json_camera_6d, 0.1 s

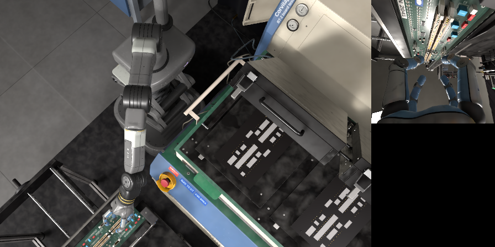R -257 367 1326, -37 78 51, 36 63 -69, 50, tips 0 -32 123, 31 0 123, 0 32 123, -31 0 123. Camera 1658, 0 -28 -96
{"arm": {"position": [-0.257, 0.367, 1.326], "rotation": [0.860, 0.070, 0.506, 0.356, 0.627, -0.693], "gripper": 0.050, "thumb": [0.000, -0.032, 0.123], "index": [0.031, 0.000, 0.123], "middle": [0.000, 0.032, 0.123], "ring": [-0.031, 0.000, 0.123]}}

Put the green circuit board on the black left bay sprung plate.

{"arm": {"position": [-0.258, 0.377, 1.341], "rotation": [0.860, 0.070, 0.506, 0.357, 0.627, -0.692], "gripper": 0.050, "thumb": [0.000, -0.032, 0.124], "index": [0.032, 0.000, 0.124], "middle": [0.000, 0.032, 0.123], "ring": [-0.032, 0.000, 0.124]}}
